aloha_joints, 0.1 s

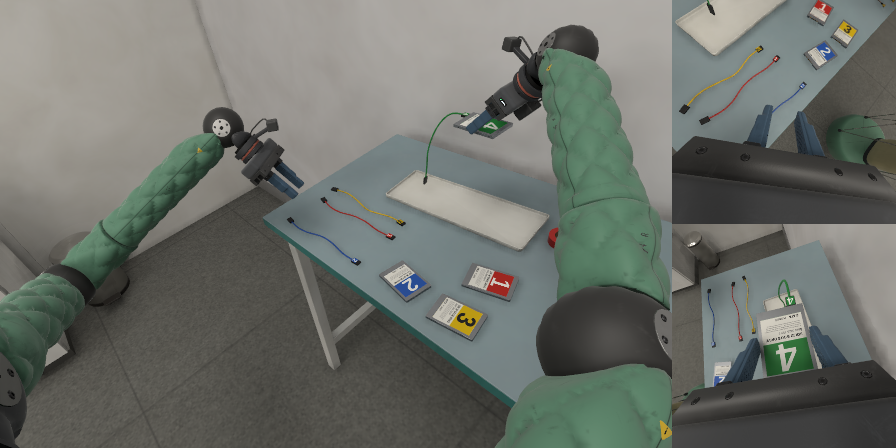R joints 82 -11 -52 35 -95 77 -52, 1009 312 270, 0 68 -74, 100 0 0, 69. L joints 2 61 18 111 -87 86 -37, 654 567 176, 38 -51 -77, -80 -59 0, 32. Torso joints 679. Camera 332 -143 671, 39 67 -63, 78 -60 -16
[0.039, 1.068, 0.312, 1.936, -1.527, 1.495, -0.651, 0.29, 1.430, -0.185, -0.900, 0.619, -1.660, 1.344, -0.902, 0.63, 0.679]

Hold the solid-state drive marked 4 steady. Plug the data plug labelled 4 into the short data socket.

[0.039, 1.068, 0.312, 1.936, -1.527, 1.495, -0.651, 0.29, 1.430, -0.185, -0.900, 0.619, -1.660, 1.344, -0.903, 0.54, 0.679]
